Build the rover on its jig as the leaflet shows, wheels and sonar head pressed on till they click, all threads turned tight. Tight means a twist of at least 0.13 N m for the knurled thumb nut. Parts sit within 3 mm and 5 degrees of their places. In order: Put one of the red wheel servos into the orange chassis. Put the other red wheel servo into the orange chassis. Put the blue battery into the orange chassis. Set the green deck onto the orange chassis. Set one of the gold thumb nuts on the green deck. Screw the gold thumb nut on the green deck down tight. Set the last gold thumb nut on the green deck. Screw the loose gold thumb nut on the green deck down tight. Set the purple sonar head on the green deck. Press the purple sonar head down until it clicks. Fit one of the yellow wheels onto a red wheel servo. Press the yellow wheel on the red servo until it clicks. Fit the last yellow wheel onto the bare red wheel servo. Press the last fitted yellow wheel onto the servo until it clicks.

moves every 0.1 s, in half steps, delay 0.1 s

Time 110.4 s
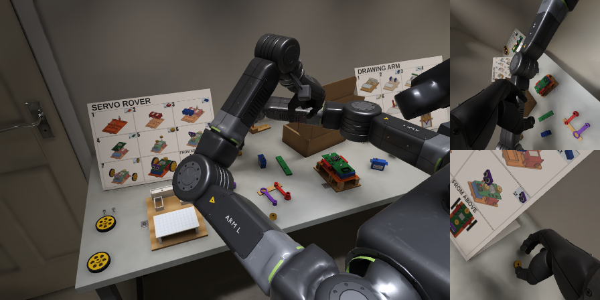C534 R505648480500600500448500585036t515521624i524572626m506572625r490540566l478540559e590597425 L546588419492595529404500472022t515479624i516428625m506456574r490460566l478461559e484590360

hold
hold
R502496497
hold
R502496497
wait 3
R506506499e500498500
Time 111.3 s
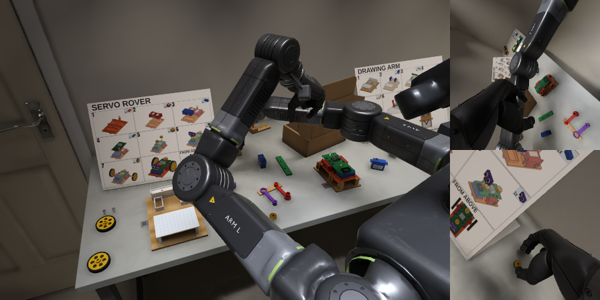C534 R505648480500600500448500585036t515521624i524572626m506572625r490540566l478540559e590597425 L546588419492595529404500472022t515479624i516428625m506456574r490460566l478461559e484590360

R509514502
R513526502
R513536502
R512538501
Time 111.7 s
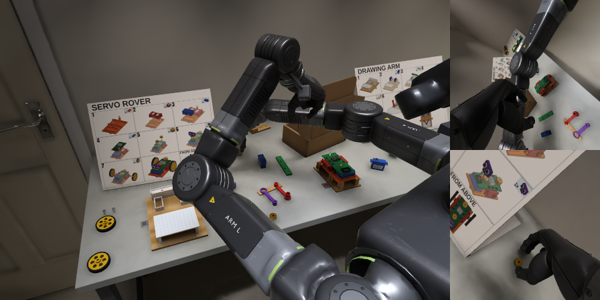C534 R507653481500600500448500585036t515521624i524572626m506572625r490540566l478540559e592599425 L546588419492595529404500472022t515479624i516428625m506456574r490460566l478461559e484590360

R507532500
R506522499
R503512500
hold
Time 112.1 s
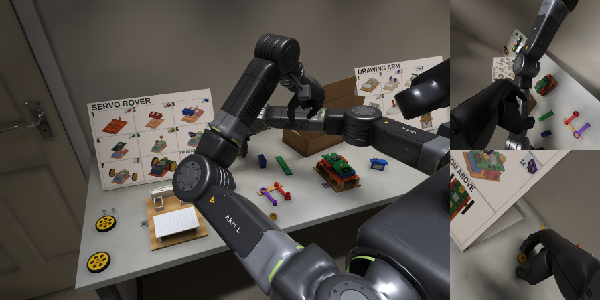C534 R508659482500600500448500585036t515521624i524572626m506572625r490540566l478540559e592601425 L546588419492595529404500472022t515479624i516428625m506456574r490460566l478461559e484590360

hold
hold
Rt500505500i500493499m500495500
hold
Ri500494500m500495500
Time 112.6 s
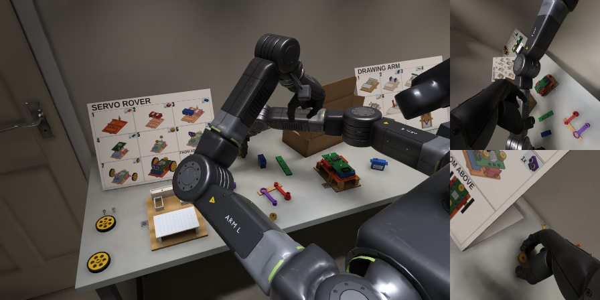C534 R508659482500600500448500585028t515525624i524567625m506568625r490540566l478540559e592602425 L546588419492595529404500472022t515479624i516428625m506456574r490460566l478461559e484590360

Rt500504500i500496500m500495500
Ri500496500m500495500
Rt500504500i500495500m500495500
Rt500504500i500495500m500495500
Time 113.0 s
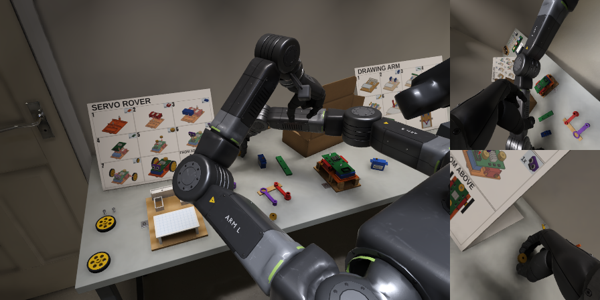C534 R508659482500600500448500585019t515529624i524562625m506562626r490540566l478540559e592602425 L546588419492595529404500472022t515479624i516428625m506456574r490460566l478461559e484590360

Rt500504500i500495500m500495500
Rt500499500i500499500m500494500
Rt501507498i499497499m500497498r500500499
Rt501516495i499494497m499495496r500500497l501500498
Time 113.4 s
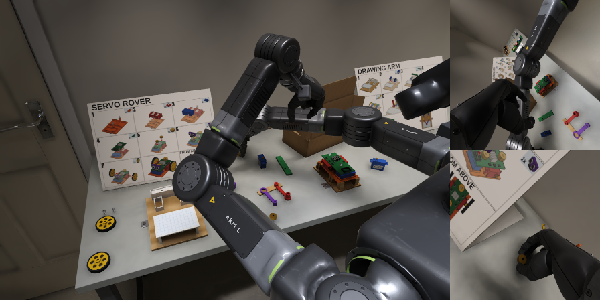C534 R508659482500600500448500585016t515528625i524559626m506558626r490540566l478540559e592602425 L546588419492595529404500472022t515479624i516428625m506456574r490460566l478461559e484590360

Rt501519494i498492497m499495496
Rt501514496i499493498m500495498r500500497l501501497
Rt501514496m500494498r500500497
Ri499492497r500500497l500500498
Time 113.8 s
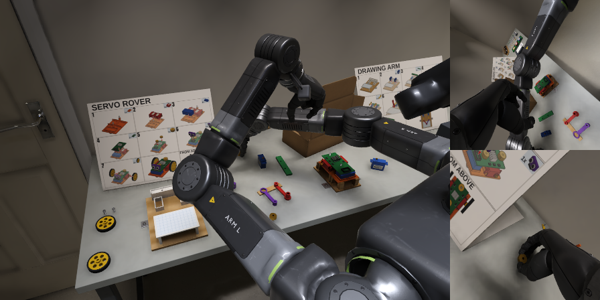C534 R508659482500600500448500585014t515531624i524559626m506560625r490540562l479540556e592602425 L546588419492595529404500472022t515479624i516428625m506456574r490460566l478461559e484590360

Rm500493497r500500497l500500498
Ri498492497r500500497l500500498
Rt501515496m500492497l500501498
R501490496t501516495r500501497l500501498
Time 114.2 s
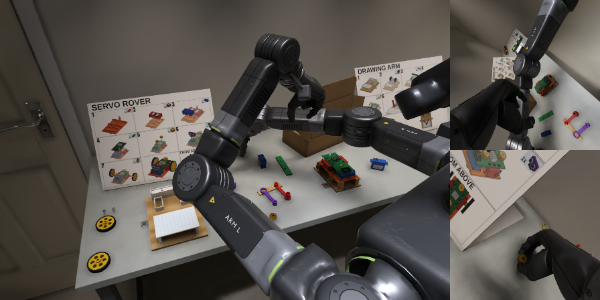C534 R508659482500600500448500585013t515531624i524559625m507559625r490540559l478541553e592602425 L546588419492595529404500472022t515479624i516428625m506456574r490460566l478461559e484590360

R501480496i498492497l500501498
R505458496i498491497l500501498
R510440493500496500500t502517494m499492496r500501499
R518414489500490500500t502518494e534456515
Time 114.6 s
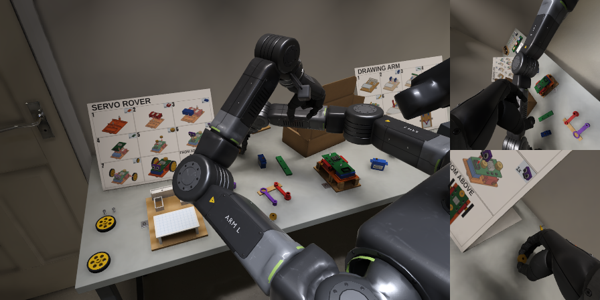C534 R509652481500600500447500585013t515531624i523559625m507559625r490541557l478542551e594598427 L546588419492595529404500472022t515479624i516428625m506456574r490460566l478461559e484590360

R528398483500484500500r499501499e546448519
R537384481500480500500t502519494i498490497m500491496r499501499e557444518
R542382477500476500500r500502499e559450515
R545380477500474500500e554452511
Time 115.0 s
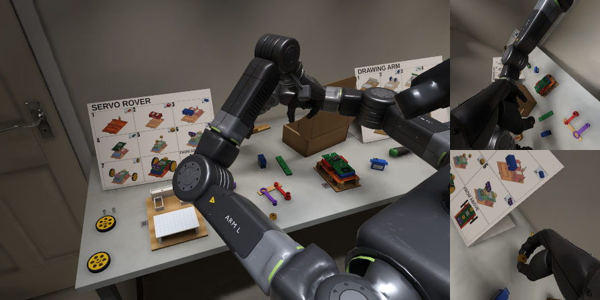C534 R516630478500600500436499577013t515531624i523560626m507559625r490542556l478542551e606587431 L546588419492595529404500472022t515479624i516428625m506456574r490460566l478461559e484590360

R544382475498474499500e546456505
R544382475498474499500e543452500
R548386473498472499500
R557402468500466500500
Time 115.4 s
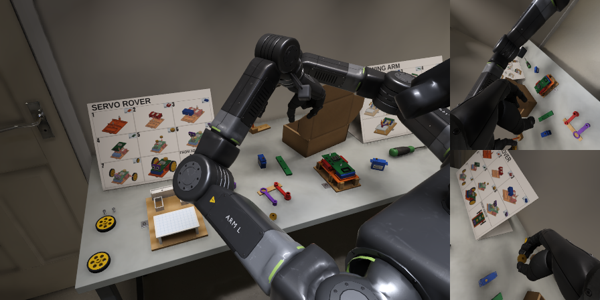C534 R525607473500600500423500563013t515531624i523559626m507559625r490543556l478542551e616578431 L546588419492595529404500472022t515479624i516428625m506456574r490460566l478461559e484590360

R568422463500460500500
R585448457500452500500
R597470451498444499500
R609488445498438499500
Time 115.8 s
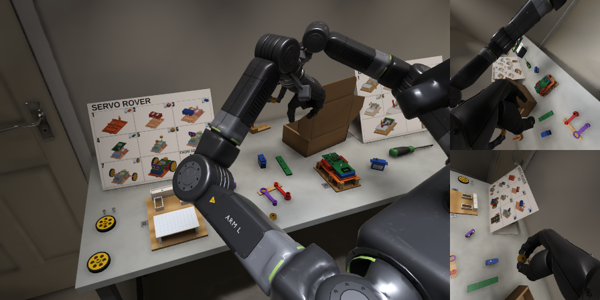C534 R542596465500600501406499535013t515531624i523560626m507559625r490543556l478542551e632577432 L546588419492595529404500472022t515479624i516428625m506456574r490460566l478461559e484590360

R612498442498436499500e592526492
R612506442498436499500t500518494e588526486
R605514444498438499500e574530485
R595532451498444499500e569532482
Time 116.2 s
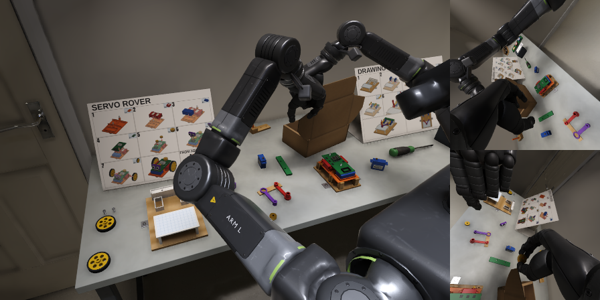C534 R564596454500600501400500492013t515531624i523559626m507559625r490543556l478542551e650583429 L546588419492595529404500472022t515479624i516428625m506456574r490460566l478461559e484591360

R584556456498448499500
R572580461498456499500
R564598465497462498500
R559608469497466498500
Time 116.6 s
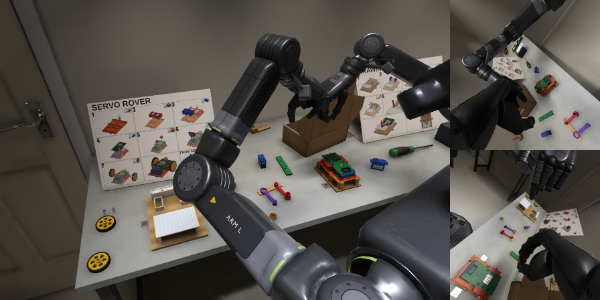C534 R580611447500600501408500461013t515531624i523559626m507559625r490543556l478542551e663591424 L546588419492595529404500472022t515479624i516428625m506456574r490460566l478461559e484591360

R555606471498468499500
R549596472500472500500
R541582476500476500500
R526560485500484500500
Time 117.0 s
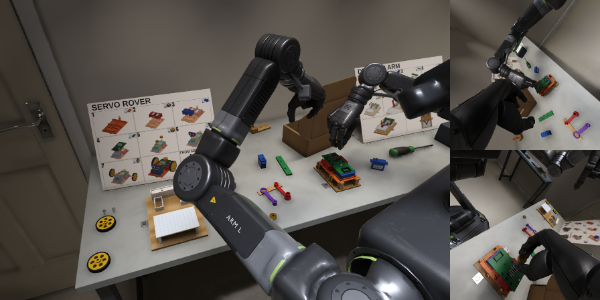C534 R590631442500600500418500443013t515531624i523559626m507559625r490543556l478542551e672598419 L546588419492595529404500472022t515479624i516428625m506456574r490460566l478461559e484591360

R514540491498490499500e512504491
R506522495
R502510497
R500504497
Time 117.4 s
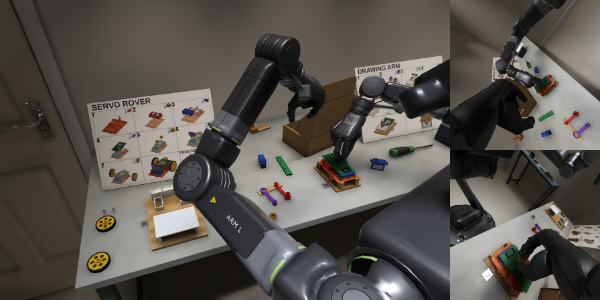C534 R593638441500600500421500439013t515531624i523559626m507559625r490543556l478542551e673599418 L546588419492595529404500472022t515479624i516428625m506456574r490460566l478461559e484590360

hold
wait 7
R497496498
hold
hold
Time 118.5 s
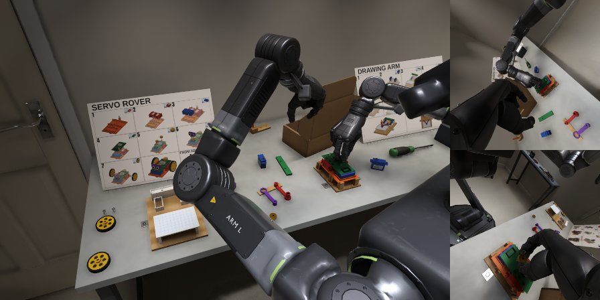C534 R592638441500600500421500439013t515531624i523559626m507559625r490543556l478542551e673599418 L546588419492595529404500472022t515479624i516428625m506456574r490460566l478461559e484590360

hold
R498500496505500496500
R494504495509500492500
R490508493512500484500
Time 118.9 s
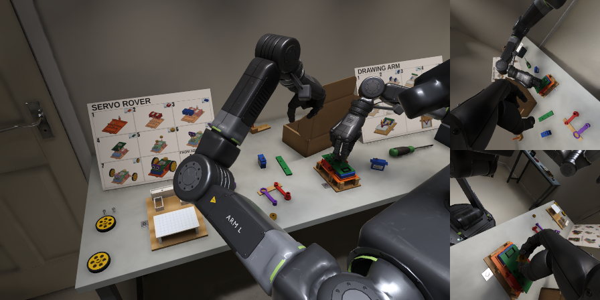C534 R592639441503600503421504439013t515531624i523559626m507559625r490543556l478542551e673599418 L546588419492595529404500472022t515479624i516428625m506456574r490460566l478461559e484590360

R489510492514500481500
R489508492513500482500
R492506494510500487500
R495506496
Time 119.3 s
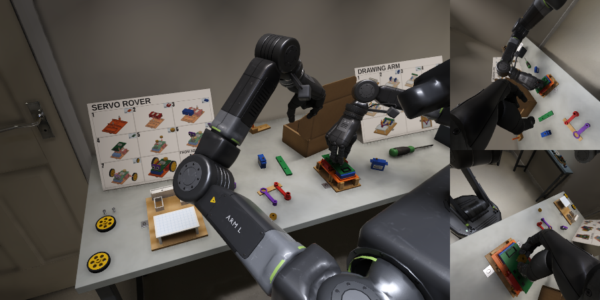C534 R590641440514598511422518440013t515531624i523559626m507559625r490543556l478542551e669599421 L546588419492595529404500472022t515479624i516428625m506456574r490460566l478461559e484590360

R500506497
R500506497
R500504497
R500502497
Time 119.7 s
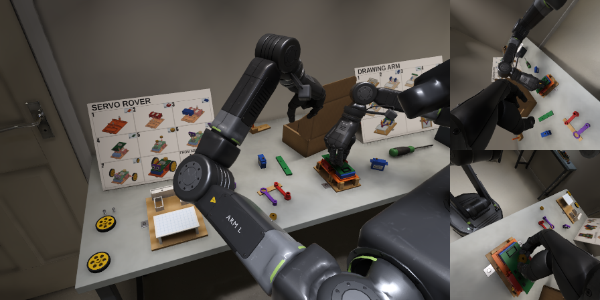C534 R590642440515598511422519440013t515531624i523559626m507559625r490543556l478542551e669599421 L546588419492595529404500472022t515479624i516428625m506456574r490460566l478461559e484590360

R500500497
R501500498
R503500500
R504498501
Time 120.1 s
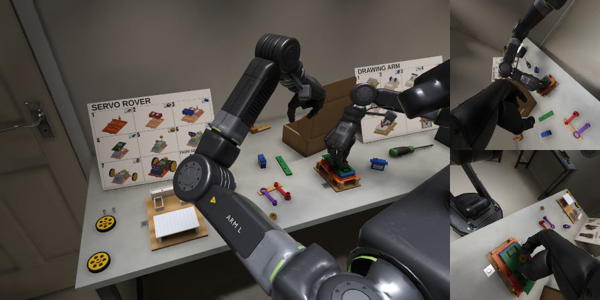C534 R591643440515598511422519440013t515531624i523559626m507559625r490543556l478542551e669599421 L546588419492595529404500472022t515479624i516428625m506456574r490460566l478461559e484590360

R504498501499500502500
R504498501492500511500
R506498502484500521500
R505498504483500522500
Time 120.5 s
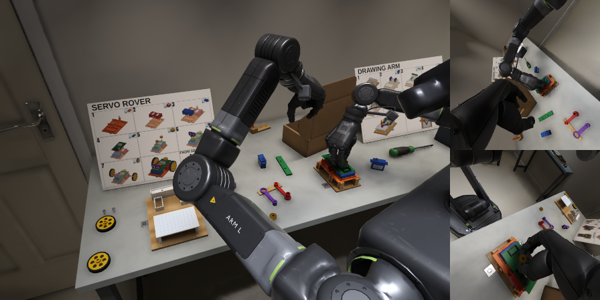C534 R591643441508600506421510440013t515531624i523559626m507559625r490543556l478542551e671600419 L546588419492595529404500472022t515479624i516428625m506456574r490460566l478461559e484590360

R503498502490500517500
R498500499496500509500
R498502496498500503500
hold
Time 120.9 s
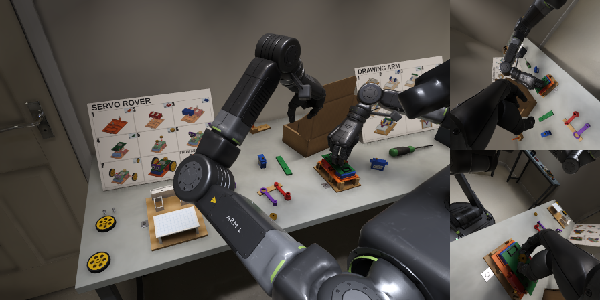C534 R591644441500600500421500439013t515531624i523559626m507559625r490543556l478542551e673601418 L546588419492595529404500472022t515479624i516428625m506456574r490460566l478461559e484590360

hold
hold
R500498497501544498500t503522492i499488495m499489495
R500498497501588498500t504534484i497482492m498483491r499500501
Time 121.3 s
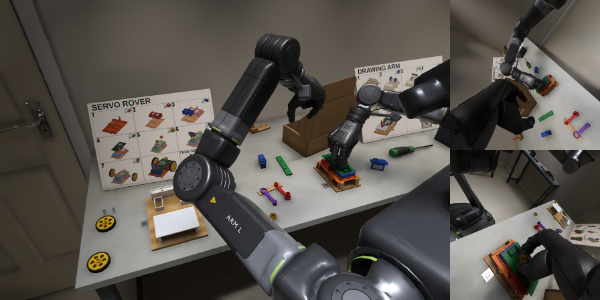C534 R591644441500600500415500447013t515531624i524559625m507559625r490543556l478542551e675601417 L546588419492595529404500472022t515479624i516428625m506456574r490460566l478461559e484590360

R501496496502608501500t505537482i497481491m498482490
R501496496500602503500t505534485i496482493m500483492
R498494496500572503500t503515495i498492497m503495498r500500499
R495496496499534502500t502496501i498499500m502504502
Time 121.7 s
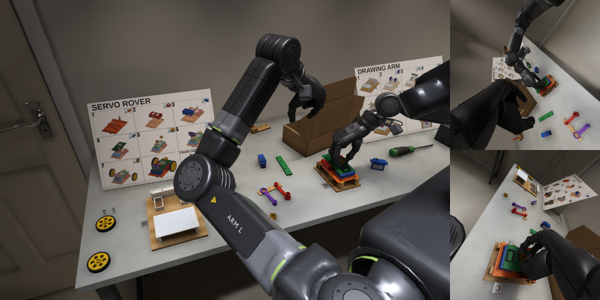C534 R592644441499600500401499511008t514535623i527561626m505554624r490543556l478542551e686597407 L547588419492595529404500472022t515479624i516428625m506456574r490460566l478461559e484590360

Rt500496501i498498499m500506502
Rt500496500i498499499m501506501
Rt500497500i499500499m501506501
R499498494t501497500i499503500m500505500
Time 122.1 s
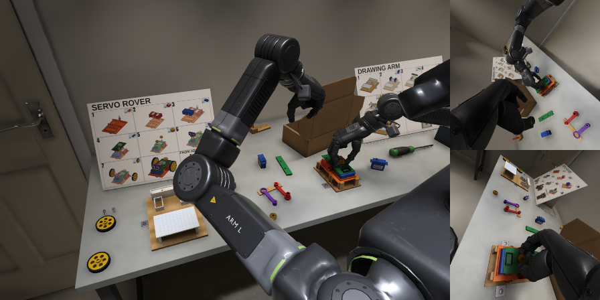C534 R591644441499600500401499515018t514528624i525561625m505561625r490543556l478542551e686597407 L546588419492595529404500472022t515479624i516428625m506456574r490460566l478461559e484591360

Rt501495500i499507500m500507500r500498504l500498504
Rt501496500m501506500r500499504l500499503
Rt501499500r500498507l501498506
Rr500499504l501500503
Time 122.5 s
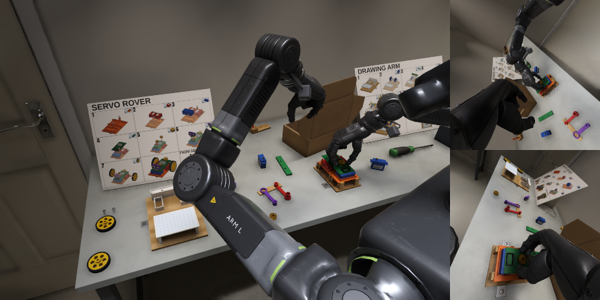C534 R591644441499600500401499515028t515524624i524568625m506568625r490542560l478540555e686597407 L546588419492595529404500472022t515479624i516428625m506456574r490460566l478461559e484591360

R500486497501500498500r500500503l500500503
R501472496t500501500i500499500m500499500r500499504l500499503
R500472497501472498500t500506500i500494500m500494500
R501486498500434500500t500509500i500492500m500493500l501499502e476504525
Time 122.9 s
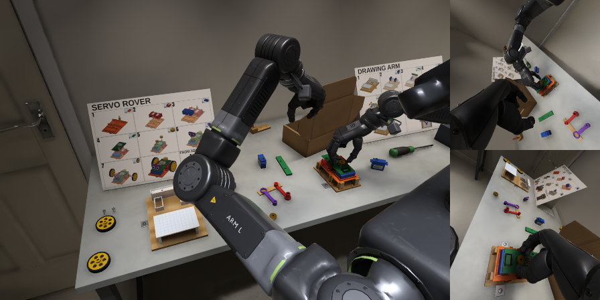C534 R592640440500600500400500509025t515527624i524566625m506566625r490540566l478539559e685597408 L546588419492595529404500472022t515479624i516428625m506456574r490460566l478461559e484590360

R499494502500406500500t501512497i499495498m500495498r500500499l501500500e455510543
R499498502500392500500t500501500i500498500m500498500r500501500l501500500
R497498498500400500500t500501501i500497501m500497501
R498496496500440500500t499498502i500498501r500500501
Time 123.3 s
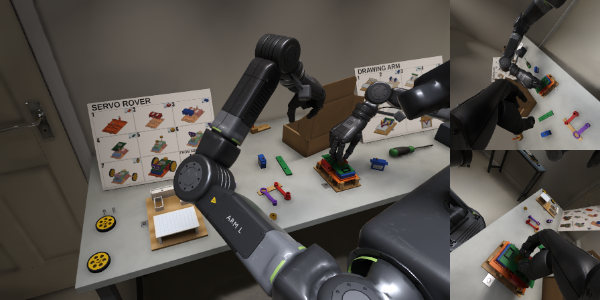C534 R591640441500600500417500444013t515533624i524561625m506561625r490540566l479539559e674600418 L546588419492595529404500472022t515479624i516428625m506456574r490460566l478461559e484591360

R501500496t500502501i500497500m500497500
R502508497t501512496i499493497m500493497r500500499l500500499
R500514497500518500500t500502500i500499500m500499500r500500499l500500501
R498510499500562500500
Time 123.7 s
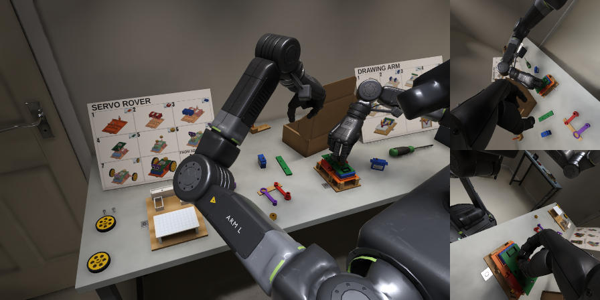C534 R591641441500600500421500439000t516540623i523555624m506555624r490540566l479539559e673600418 L546588419492595529404500472022t515479624i516428625m506456574r490460566l478461559e484591360

R500506497501596498500t499495502l500500501
R501506496500606500500t499495501i501504501
R501506496500604500500t500494501m500502500
R501506496500598500500t500497501i501505502m500502501r500500501
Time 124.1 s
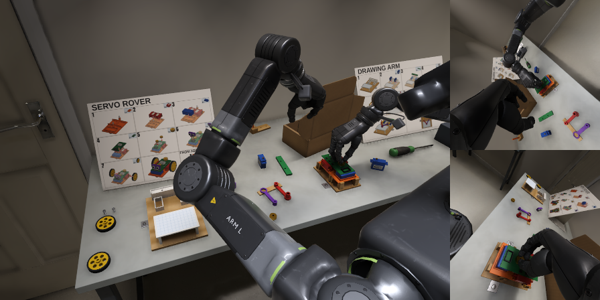C534 R591641441500600500400500503006t515535624i523555624m506557625r490540566l479539560e684597409 L546588419492595529404500472022t515479624i516428625m506456574r490460566l478461559e484591360

R501506496500594500500t500500501i501505502
R500506497500590500500t500501500i501506502
R498506496500590500500i501507502
R498506496500592500500e482502521
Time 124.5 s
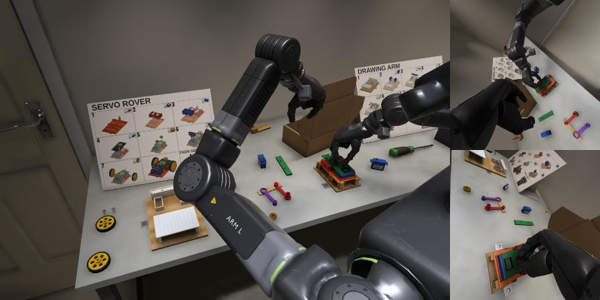C534 R591641440500600500421500562007t515535625i523555625m506558625r490540566l479539560e687596406 L546588419492595529404500472022t515479624i516428625m506456574r490460566l478461559e484591360

R498506496500600500500i501507502
R498506496500610500500i500499500
R498506496500618500500i500497499
R498506496498622499500i500496499m500501502
